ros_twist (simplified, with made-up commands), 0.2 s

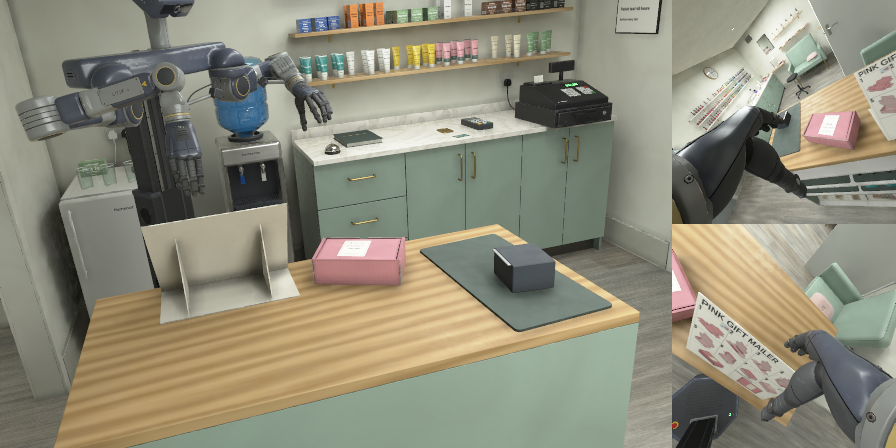R 428 -259 1206, -33 20 -92, 78 -48 -39, 96, tips 15 -12 123, 21 106 124, 4 106 125, -13 107 122, -27 100 104. L 412 223 1238, 32 -12 -94, -88 32 -34, 96, tips 15 12 123, 21 -104 125, 4 -106 126, -13 -106 121, -27 -101 104. Base. Camera 1536 -1084 1555, -59 72 -35, 79 60 -8

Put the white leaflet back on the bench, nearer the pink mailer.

right_twist: {linear: {x: -0.139, y: 0.008, z: 0.087}, angular: {x: 0.00, y: 0.00, z: 0.00}}
right_gripper: {position: 0.096}
right_thumb: {thumb_x: 0.000, thumb_y: 0.000, thumb_z: 0.000}
right_index: {index_x: 0.000, index_y: 0.000, index_z: 0.000}
right_middle: {middle_x: 0.000, middle_y: 0.000, middle_z: 0.000}
right_ring: {ring_x: 0.000, ring_y: 0.000, ring_z: 0.000}
right_little: {little_x: -0.002, little_y: 0.007, little_z: -0.003}
left_twist: {linear: {x: 0.000, y: 0.000, z: 0.000}, angular: {x: 0.00, y: 0.00, z: 0.00}}
left_gripper: {position: 0.096}
left_thumb: {thumb_x: 0.000, thumb_y: 0.000, thumb_z: 0.000}
left_index: {index_x: 0.000, index_y: 0.000, index_z: 0.000}
left_middle: {middle_x: 0.000, middle_y: 0.000, middle_z: 0.000}
left_ring: {ring_x: 0.000, ring_y: 0.000, ring_z: 0.000}
left_little: {little_x: 0.000, little_y: 0.000, little_z: 0.000}
cmd_vel: {linear: {x: 0.000, y: 0.000}, angular: {z: 0.00}}
